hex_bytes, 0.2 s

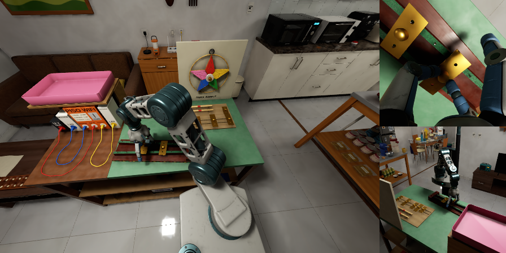R -268 641 400, -1 100 0, -100 -1 2, 22, tips 0 -19 158, 97 0 155, 0 21 158, -109 0 150. Base. Camera 726, 0 77 64, 100 0 0

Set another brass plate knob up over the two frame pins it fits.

7F37FB8677F180080EF4D800800800800800800800800800800800800800800800
